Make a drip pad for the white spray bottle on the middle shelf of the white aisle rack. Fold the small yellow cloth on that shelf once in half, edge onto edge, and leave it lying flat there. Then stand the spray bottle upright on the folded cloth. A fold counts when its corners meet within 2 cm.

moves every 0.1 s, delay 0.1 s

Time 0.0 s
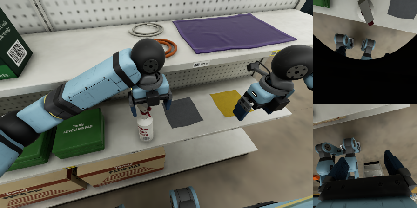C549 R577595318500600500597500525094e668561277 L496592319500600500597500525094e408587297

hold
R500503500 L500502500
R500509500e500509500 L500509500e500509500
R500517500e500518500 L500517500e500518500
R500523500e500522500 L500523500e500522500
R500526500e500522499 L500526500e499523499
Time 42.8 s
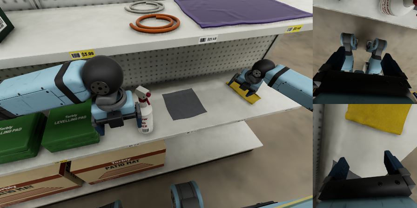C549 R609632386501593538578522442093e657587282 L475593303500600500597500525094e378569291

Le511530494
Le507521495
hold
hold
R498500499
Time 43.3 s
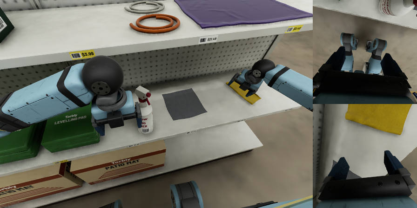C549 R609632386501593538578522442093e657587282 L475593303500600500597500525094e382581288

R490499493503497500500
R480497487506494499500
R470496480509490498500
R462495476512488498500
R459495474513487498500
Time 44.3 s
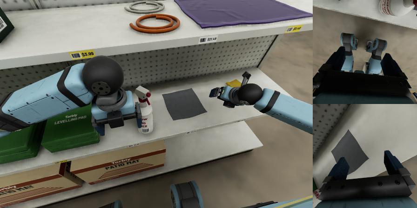C549 R575627365488574566594530483093e659589272 L475593303500600500597500525094e382581289

R458495473512487498500e492517493
R458496473512487498500e490519494
R457496473513486498500e488522493
R457497473513486498500e485524492
R457498473513487498500e483525491
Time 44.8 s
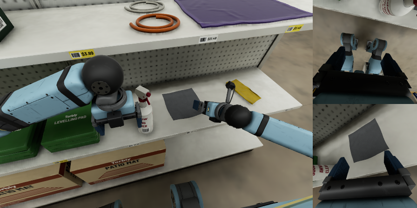C549 R552624349472557577595527515093e654600268 L475593303500600500597500525094e382581289

R457498472512487498500e481525491
R456498472512487498500e480525492
R457498473513487498500e480524493
R457498472513487498500e479523493
R457498472512487498500e479521493
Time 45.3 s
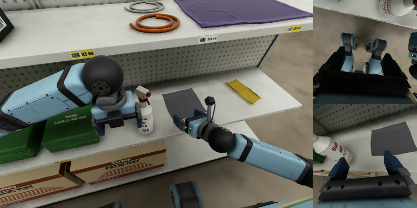C549 R528623334455540580589516543093e644614263 L475593303500600500597500525094e382581289

R456498472512486498500e478520495
R458499473512487498500e479518496
R467499478510490499500e483514498
R478499485507493499500
R489500492
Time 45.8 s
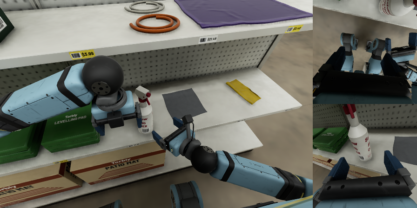C549 R507622320439525575578502563093e632624261 L475593303500600500597500525094e382581289

R497500498501498500500
R500500500
hold
R499500501
R494502508501500501500
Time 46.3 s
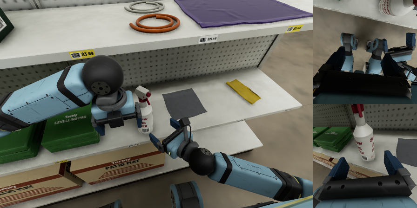C549 R505622319437524574576500565093e631625261 L475593303500600500597500525094e382581289

R487505517503500503500
R481507525505501504500
R477507528505500505500
R477506527503500503500e474511515
R479504526e477506521
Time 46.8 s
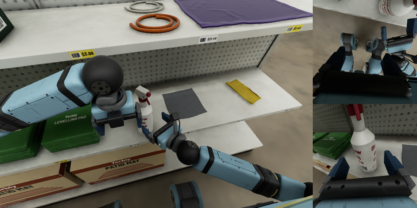C549 R495625332436514575576500565093e618632264 L475593303500600500597500525094e382581289

R480503525e479504522
R481503523e480503520
R485502518
R489501512
R495500506
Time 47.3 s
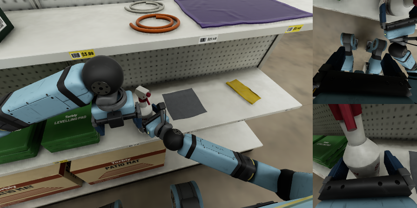C549 R486627343436514576576500565093e608634274 L475593303500600500597500525094e382581289

hold
hold
R500500500500500500496
hold
hold
R500500500500500500496
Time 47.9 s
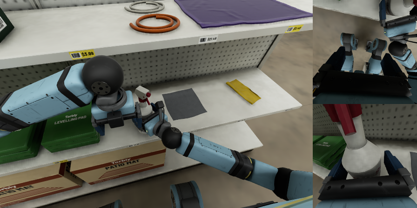C549 R485627343436515576576500565089e608634274 L475593303500600500597500525094e382581289

hold
R500500500500500500496
hold
R500500500500500500496
hold
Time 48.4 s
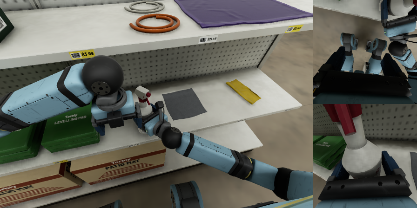C549 R485627343436515576576500565077e608634274 L475593303500600500597500525094e382581289

R500500500500500500496
hold
R500500500500500500496
hold
R501500500500500500496
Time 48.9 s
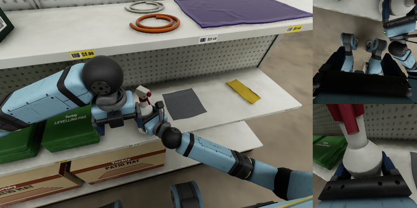C549 R485627343436514575576500565071e608634274 L475593303500600500597500525094e382581289

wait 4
R500493500
R501484500
R505475502
R512474505501501500500
R525481512501505501500e516491505 L500500500
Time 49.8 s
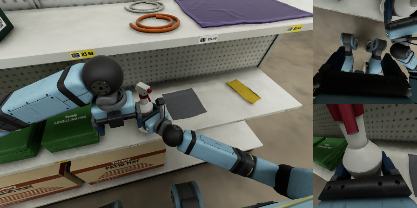C549 R487620344436515576576500564071e611631278 L475593303500600500597500525094e382581288

R537490518500509501500e521492497
R544496521500510500500e524491491
R547497522501510500500e525490489
R548499523501510500500e526489489
R548499523500510500500e524489490
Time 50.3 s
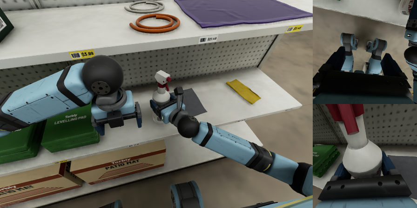C549 R509616354449514585586500551071e624625274 L475593303500600500597500525094e382581288

R548498522500510500500e523488490
R549498522501510500500e522488490
R549499522501510500500e521488491
R548499522500510500500e519488492
R548498523500511500500e517488493
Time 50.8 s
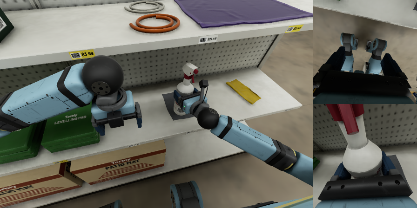C549 R535616367466514593594500535071e636618269 L475593303500600500597500525094e382581288

R549498522500511500500e516488494
R549499522501510500500e516488494
R549499522501510500500e514489495
R549498522500510500500e512489496
R548499521500510500500e511489497
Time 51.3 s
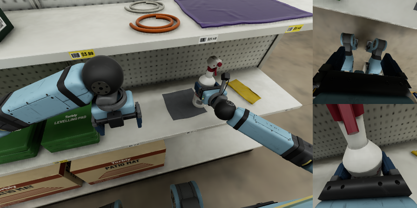C549 R559616378482514597598500518071e643613267 L475593303500600500597500525094e382581288

R548498521500510500500e510490498
R548498521500510500500e508491500
R549498522500510500500e508491501
R549499521501510500500e506493502
R548498521501510500500e504494503
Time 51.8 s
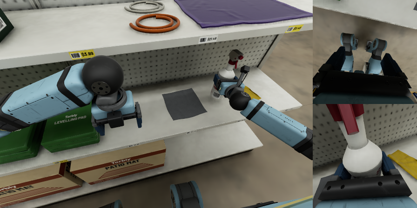C549 R586616390500515599600501499071e648608266 L475593303500600500597500525094e382581288

R548498521500510500500e503494504
R548498521500510500500e503494506
R548498520500511500500e502495507
R548498521500511500500e500496509
R548498520500510499500e499497510
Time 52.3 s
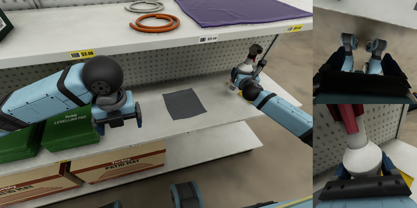C549 R613616402519514597598501480071e650604269 L475593303500600500597500525094e382581288

R544500518500509499500e497499510
R538503516500509500500e495502510
R525509511e493505507
R512516505500502500500e492508502
R504517501e492509500
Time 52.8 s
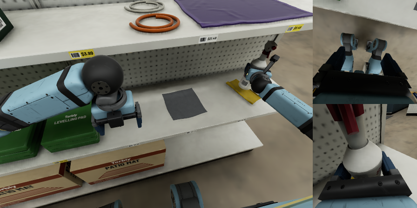C549 R635620412534514593594501465071e647606273 L475593303500600500597500525094e382581288

R501515500e493508500
R499510500e495506500
R499505499e497504500
R499500499e499501500
hold
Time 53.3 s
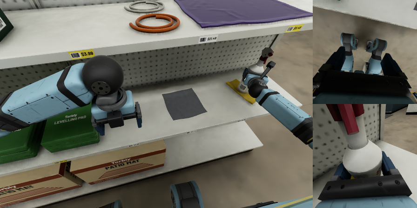C549 R636626412535514593594501465071e645609273 L475593303500600500597500525094e382581288

hold
R500499500
R500500500500500500523
hold
hold
hold
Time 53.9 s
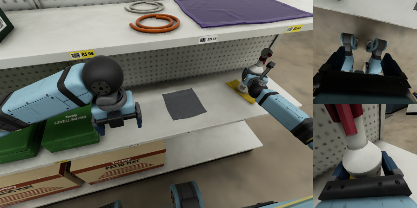C549 R636626413535514593594500465088e645609273 L475593303500600500597500525094e382581289

R499501499
R497500493
R494500485
R492500476
R489500471e510497478
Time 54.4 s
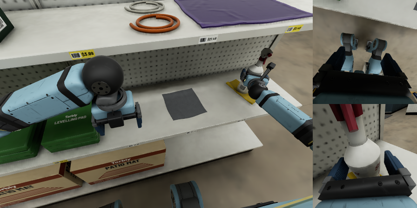C549 R634626409535514593594501465094e646609271 L475593303500600500597500525094e382581289

R488498467e511496476
R487497465e510496474
R485496463e510496473
R485494463e509495473
R489495469e507496478
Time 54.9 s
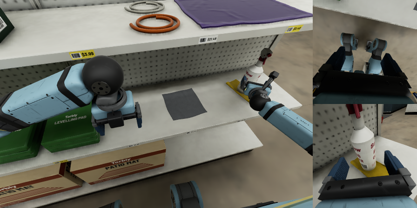C549 R627625391535514593594501465094e651607257 L475593303500600500597500525094e382581289

R493496479e504497485
R496498490e501499493
Re500500498
hold
hold
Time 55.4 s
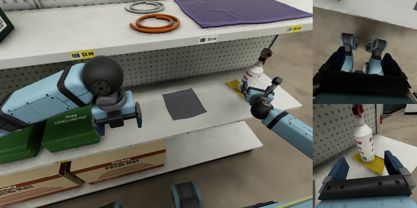C549 R624623381535514593594500465094e654606250 L475593303500600500597500525094e382581289

R500500500
hold
hold
hold
hold
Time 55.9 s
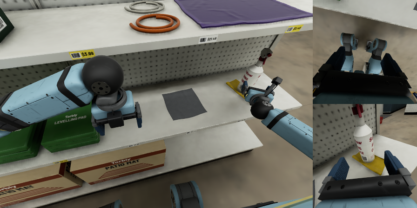C549 R624623381535514593594500465094e654606250 L475593303500600500597500525094e382581289

hold
hold
hold
hold
hold
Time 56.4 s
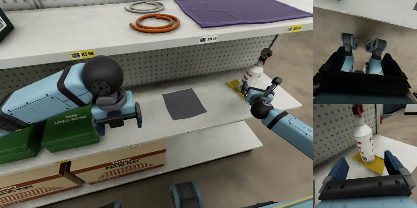C549 R624623381535514593594500465094e654606250 L475593303500600500597500525094e382581289

done
